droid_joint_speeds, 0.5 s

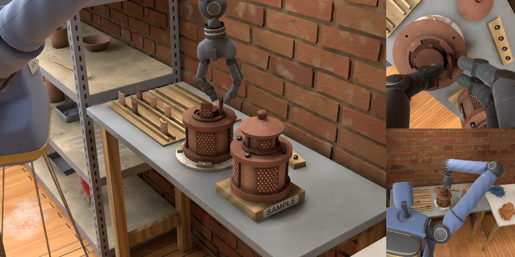R joints 136 31 -130 120 -60 22 -166, 682 -168 206, 8 -1 -100, 92 -39 8, 19, tips 0 -22 177, 15 20 178, -15 20 178. Torso joints 605. Base. Camera 332 -1576 826, 16 88 -45, 98 -20 -3

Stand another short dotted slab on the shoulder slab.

[-0.05, -0.17, 0.29, 0.10, -0.13, 0.08, 1.27, 0.87, 0.000, 0.000, 0.000, 0.000, 0.000, 0.000, 0.000, 0.000, 0.000, 0.001, 0.000, 0.000, 0.000]
